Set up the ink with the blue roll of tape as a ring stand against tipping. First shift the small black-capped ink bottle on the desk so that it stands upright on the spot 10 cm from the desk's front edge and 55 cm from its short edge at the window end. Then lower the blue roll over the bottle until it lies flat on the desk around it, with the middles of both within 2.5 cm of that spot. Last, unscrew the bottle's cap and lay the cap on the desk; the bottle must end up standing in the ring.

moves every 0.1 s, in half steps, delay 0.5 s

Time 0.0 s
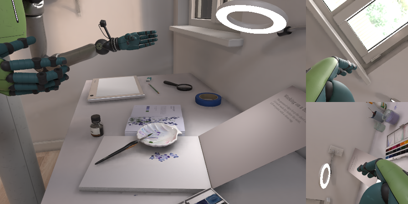C523 R447519357568486572572532439096t515488623i521606624m504606625r487607622l472604602e320552357 L489527499568487428428509431096t515512623i521394624m504394625r487393622l472396602e358559526

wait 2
Ri501500500r500489501l500498501
Ri502500500m501500500r500458494l502476507
Rm502500500r502436467l506446496
Rm502500500r503448447l507438468
Ri501500500r502475456l504461454
Rl502488462
hold
Rr500501495l501500494
Rr500500498l500500498 Lm500502500
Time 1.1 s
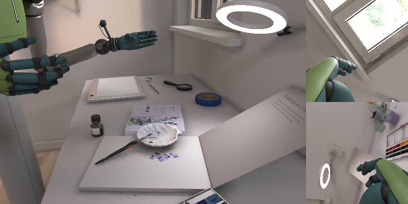C523 R447519357568486572572532439096t515488623i523605624m505606625r488551604l476564606e320552357 L489527499568487428428509431096t515512623i521394624m504394625r487393622l472396602e358559526

Rr500500498 Li498500500m500519499r500511501l500502501
Rr500500498 Li496500500m500544485r500542494l502524507
Rr500500498 Li495500500m502556462r502564467l506554496
Lm502542456r503552448l507562468
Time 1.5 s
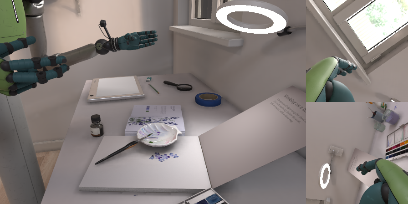C523 R447519357568486572572532439096t515488623i524605624m506606625r490539571l479539561e320552357 L489527499568487428428509431096t515512623i521394624m504394625r487393622l472396602e358559526

Rr500501499 Li498500500m502519468r502525456l504539454
Ll502512462
Lm500501493
Ri500498501 Li499501500m500500495r500499495l501500494
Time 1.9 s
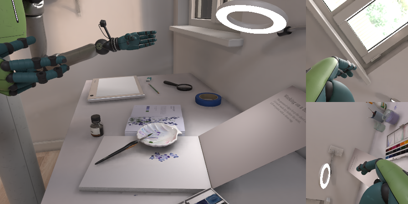C523 R447519357568486572572532439096t515488623i524605624m506606625r490540567l478539560e320552357 L489527499568487428428509431087t515512623i518395624m504426618r487421620l473410608e358559526

R498508508496502502500t500506501i500491501m500494500 L508504496504500504500t500494501i499506501
R495522520492504506500t500511501i500486501m500488500 L518512491508498508500t500489501i500511501l500500499
R492538536486506509500t500512501i500488500m500488500 L531522486513496515500t500488501i500514501
R490554548481508513500t500512500i500496500m500488500 L543530480521494519500t500487500i500513500r500500499
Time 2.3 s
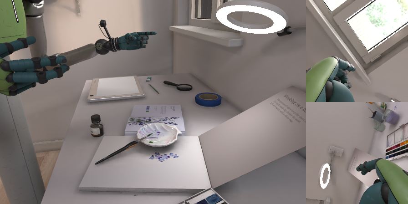C523 R447519357568486572572532439096t515488623i524605624m506606625r490540566l478539560e320552357 L489527499568487428428509431072t515512623i516395624m506456579r490460571l478461563e358559526

R487562557477510517500t500506500i500496500m500495500 L551536477525494523500t500487500i500513500
R487566561475510517500t500504500m500495500 L555538475525494525500t500487500i500512500e559512449
R487568563475510517500t500510500i500494500m500496500r500500499l501500499e478508581 L555538473525492527500t500486500i500513500e564506467
R487570563473512519500t500501500i500499500m500498500r500499500l501500500e473500561 L556538471525492527500t500489500i500505500e567500485
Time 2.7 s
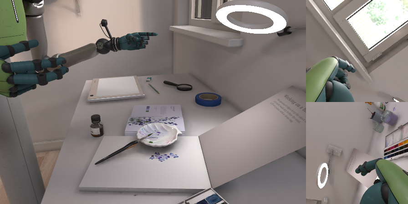C523 R446523360569492571570531436085t515496624i524594626m506598625r490540566l478539560e318553361 L492529498569493428428509431059t515504624i515404625m506456574r490459567l479461560e362560522

R487570563473512519500e473494549 L557538473527494525500t500497500i500505500e570494500
R487570563473510519500t500496500r500500501e475494551 L557538473527494525500t500499500e576490508
R489568564475510517500e481494553 L555538475525492527500t500502500i499500500e577484514
R487570563473512517500e485494555 L557538473525492527500t501490498i501510498m500500499r500500499l500500499e583478516
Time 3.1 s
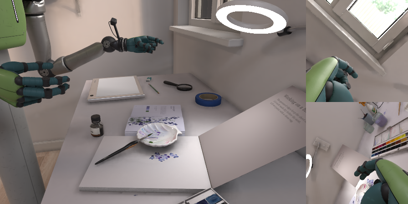C523 R443538373574512566561527426070t515504624i524589626m506590625r490540566l478539560e313556378 L503538493571518432430508429036t515489624i515420625m506456574r490460566l479461560e374563512

R489568564473512519500e489494556 L559540473527494525500t500498500i500501500m501500500r500501500l501500500e584476502
R489568562475510519500e495494552 L557540473527494525500t500490499i501510499m500500499r500500499l500500499e579476478
R489564556477508515500e498494540 L558540471525494527500t499502501i499496501m500500501r500500501l500500501e581470474
R489556550479508513500e503498526 L558538469525494527500e585462478
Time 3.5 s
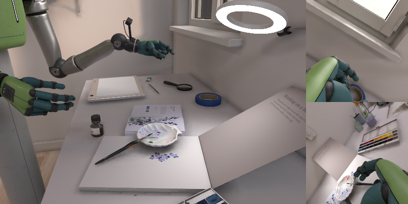C523 R440554387576535555551519416067t515505624i524588626m506588625r490540566l479539560e308555390 L516547487568544441432508427026t515483624i515426625m506456574r490460566l479461560e391560513

R494542540483506511500e507502512 L561544473525494523500e583456476
R496532530488506509500e510504501 L563552473521494521500i500498500e583450476
R497520518492504506500e506504496 L559556479513496515500t500501500r500500499e569452476
R498508506 L553556489508498508500e553460483
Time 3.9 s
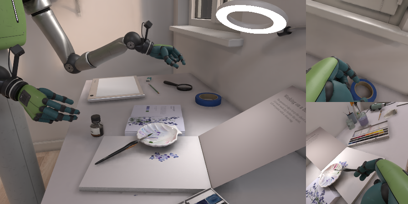C523 R437570400574554540543508410068t515505624i524588626m506588625r490540566l479539560e306553402 L528557481559567455434509426017t515476624i516432625m506457573r490460566l479461559e409555511

L541550490e539468488
L530536496e525478487
L516524497e513488489
L506510498
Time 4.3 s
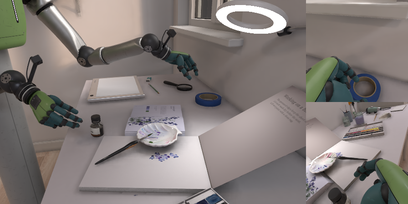C523 R435579408571564529538500407068t515505624i524588626m506588625r490540566l479539560e307554403 L542568476548583470435510425022t515479624i515427625m506457574r490460567l478461560e426544506

hold
L500500500
hold
R508508504e509506490
